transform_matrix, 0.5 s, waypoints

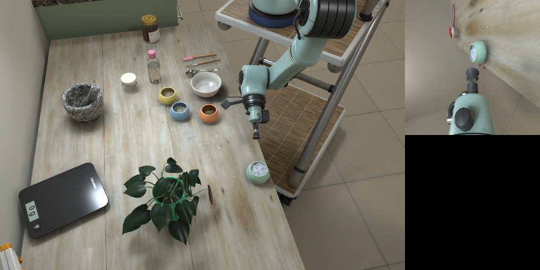R 670 118 70, 76 53 -37, -9 -48 -87, 40. Camera 1301 358 895, -52 -36 -78, -56 83 0
matrix: 0.643 -0.092 0.760 0.670 -0.697 -0.481 0.531 0.118 0.317 -0.872 -0.374 0.070; gripper: 0.040

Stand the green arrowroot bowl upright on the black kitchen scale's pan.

matrix: 0.643 -0.093 0.760 0.704 -0.697 -0.482 0.531 0.142 0.317 -0.871 -0.375 0.030
